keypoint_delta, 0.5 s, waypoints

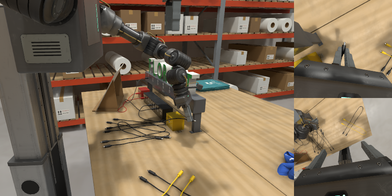R 75 -4 657, 0 100 0, 5 0 -100, 110. L 196 403 894, 31 94 -14, -38 -1 -92, 11. Base. Camera 530, 0 32 95, 100 1 0

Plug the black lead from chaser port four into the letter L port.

R500500500499501499499501499 L431456599509501525493501507 B500500500
